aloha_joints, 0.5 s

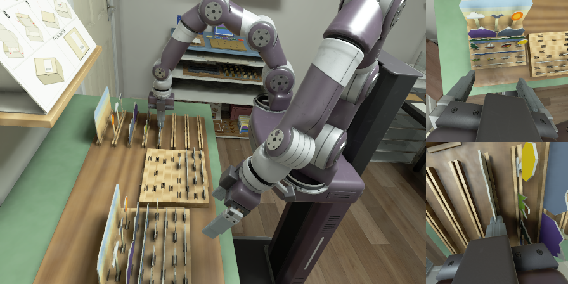R joints 10 35 25 93 -1 28 -100, 456 -260 49, 0 -1 -100, 100 2 0, 2. L joints 47 -13 27 134 54 29 -108, 302 317 204, 44 -11 -89, -24 -97 0, 94. Torso joints 711. Base. Camera 399 721 675, -13 -80 -58, -99 7 13
[0.818, -0.226, 0.468, 2.340, 0.943, 0.509, -1.891, 1.00, 0.175, 0.603, 0.436, 1.616, -0.014, 0.487, -1.753, 0.02, 0.711, 0.000, 0.000, 0.000]

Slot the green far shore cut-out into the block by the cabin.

[0.817, -0.226, 0.467, 2.340, 0.943, 0.509, -1.890, 1.00, 0.001, 0.444, 0.423, 1.726, -0.010, 0.549, -1.582, 0.00, 0.711, 0.000, 0.000, 0.000]
